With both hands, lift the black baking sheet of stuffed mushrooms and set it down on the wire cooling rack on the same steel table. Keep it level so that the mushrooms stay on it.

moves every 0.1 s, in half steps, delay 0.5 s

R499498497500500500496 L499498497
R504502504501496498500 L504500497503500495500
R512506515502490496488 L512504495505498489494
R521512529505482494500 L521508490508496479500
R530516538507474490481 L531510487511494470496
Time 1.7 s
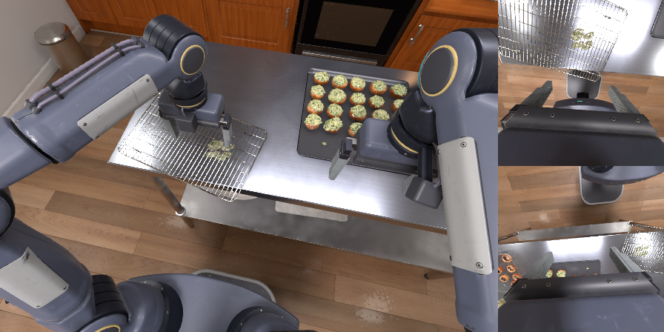C562 R553598295500600500402500520110e553564220 L476619330500600500598500479110e423564273

R536518545508470488500 L537510485512492463500
R536518548509468487492 L539508484512492463496
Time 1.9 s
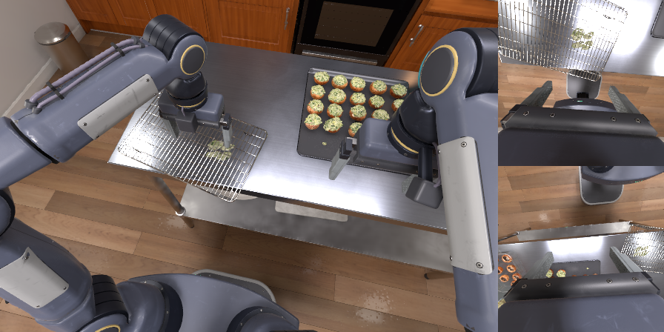C562 R553598295500600500402500520110e553564220 L476619330500600500598500479110e423564273

R535518547509468487500 L539508484512490463500
R534518544509468487492 L539510484509488464496
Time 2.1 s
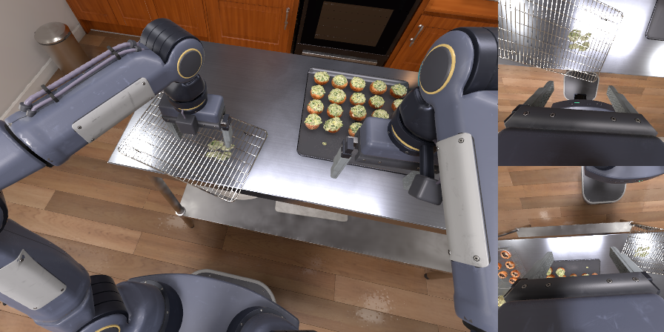C562 R555599297501600501401501516105e553564221 L478620329505600502598496480104e421564272

R534516544508468488500 L539510484507486463500
R531516545508468488493 L539510484506484462495
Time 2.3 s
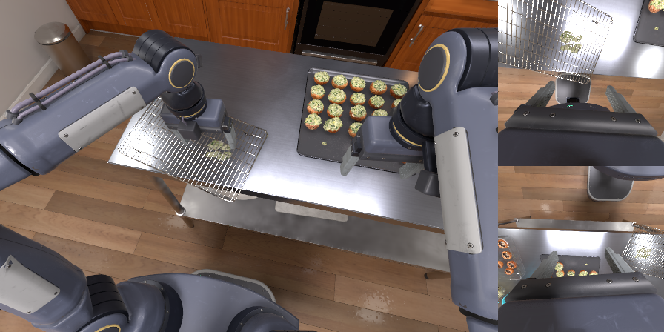C562 R558601302505600504400505506091e553564223 L482622328517598507597485482100e418563269

R529518544509468487500 L539508484505484464500
R528518543509468487492 L539508484505484464495
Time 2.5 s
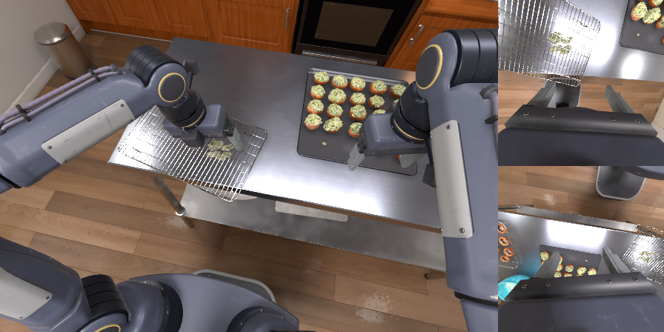C562 R561603306508600506400508497083e553564226 L485622327526596510596476484096e414563266

R527518540508468488500 L540508482505482464500
R527516540510468489492 L541510481505480464495
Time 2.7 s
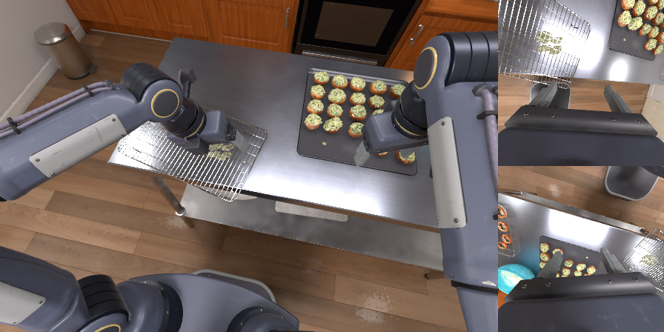C562 R566605311512599511402514483075e553564228 L490624325540590515591461488092e411563263

R525516539511468488500 L544510480504480466500
R523516539509470487493 L543510481504480466494
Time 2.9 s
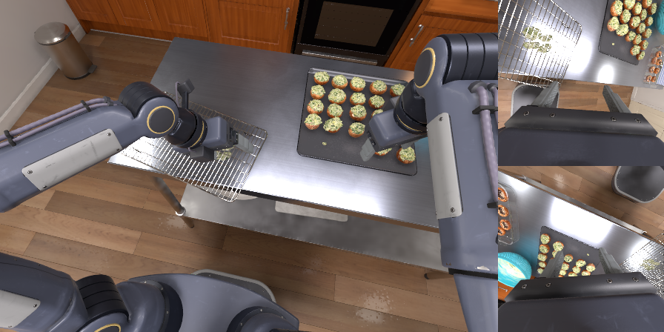C562 R569607316514598515406518473068e554565230 L494625324551584520586450492087e408563261

R520516539509468487500 L544510480504480466500
R519516539508468488492 L544512480503478468494
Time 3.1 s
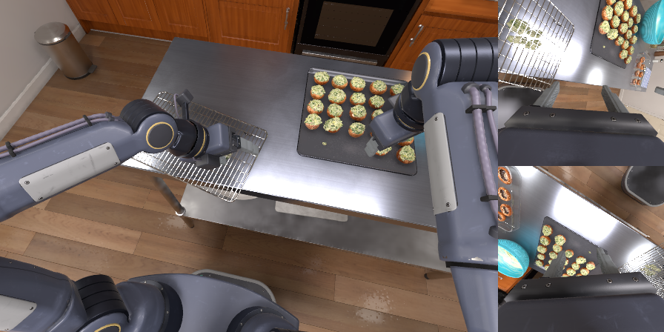C562 R572609321517597520410523462060e554565232 L499626322559577524580440496082e406563259

R518514536508468488500 L549512478503478468500
R517514533508468488492 L552512477505478469493
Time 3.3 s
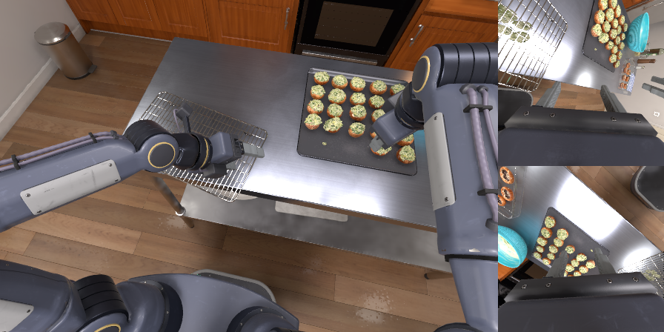C562 R575611325518595525416528453052e555565233 L503627320566569530572430501077e405563258

R516516535511468488500 L553516475507476468500
R514516534511468488493 L550516476509474469493
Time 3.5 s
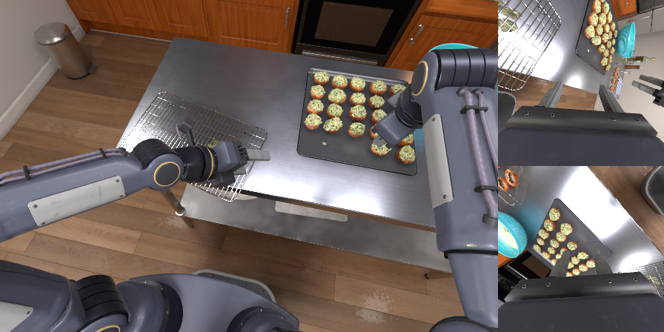C562 R577612328519594529421532447045e555566234 L507628319571562534565424504071e405563258

R512514533508468488500 L550516476510472471500
R511514532508468488492 L550514476512472472494
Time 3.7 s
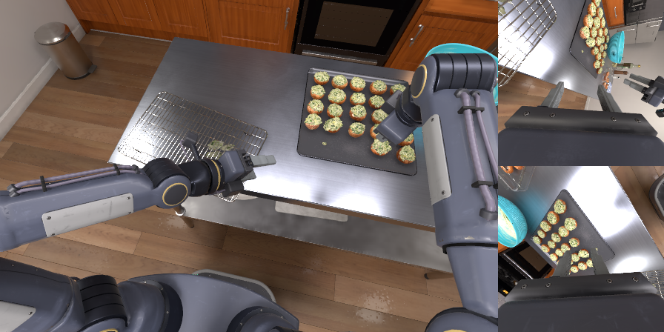C562 R579614333519592533430537439037e556566236 L511630317574554540555417508065e408562258

R510514530508470488500 L549514478515474474500
R508514529509468487495 L545512478517474475496
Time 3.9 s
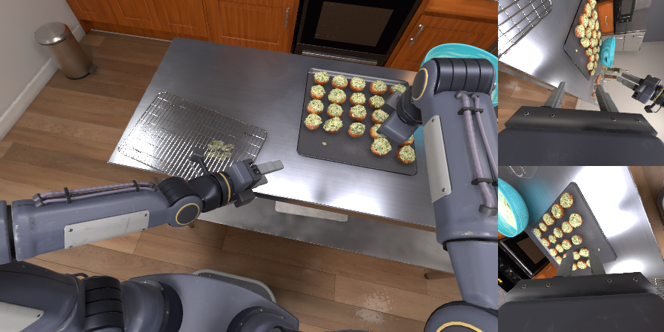C562 R581616336519591538439541433029e557567237 L517631315577545546545411511058e414561258

R506512528508470488500 L539512480516476477500
R504510522507476490492 L529508483513480479500
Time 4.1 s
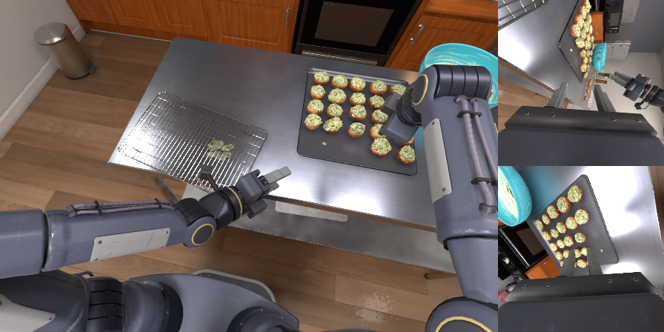C562 R583618341518588544451547426022e558567238 L523633312576532557531406513051e423560258

R503510521505484494500 L521506486511484483500
R500514522504490497500 L514502489509488487500
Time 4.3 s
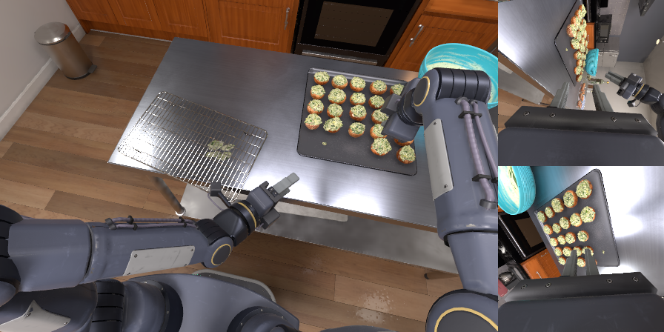C562 R584620345516586548461550423014e559568239 L529635310572523565521403511045e436561257

R502512519 L507502495506492492500
hold
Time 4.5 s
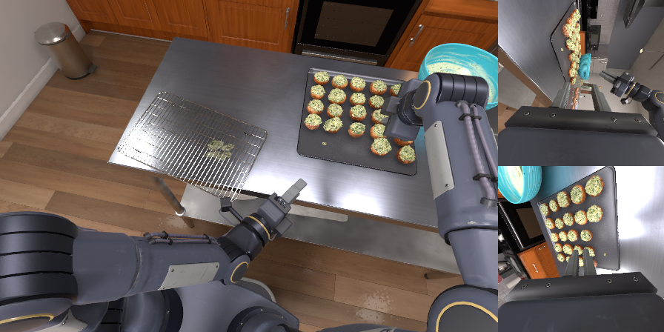C562 R586622348514584553473554420008e560569240 L534637308568513572512401507041e449563256

L499498497
hold
